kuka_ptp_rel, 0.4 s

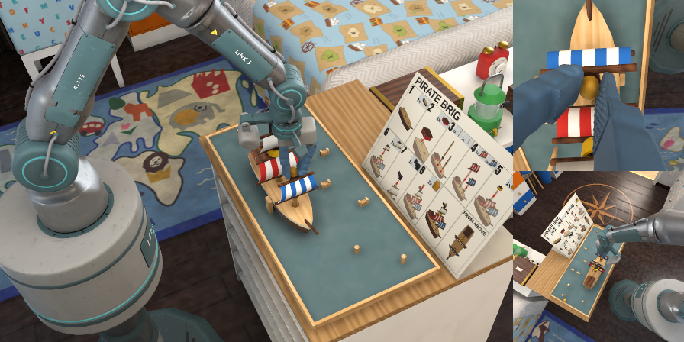R joints -3 32 113 2 36 -85, 523 36 194, -2 2 -100, -100 7 3, 16. Torso joints 279. Base. Camera 425 -875 1152, 2 70 -72, 99 -13 -10

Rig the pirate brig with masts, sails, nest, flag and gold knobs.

PTP_REL {A1 -0.01, A2 0.72, A3 -0.19, A4 0.03, A5 -0.49, A6 -0.03}
GRIP(0.0)
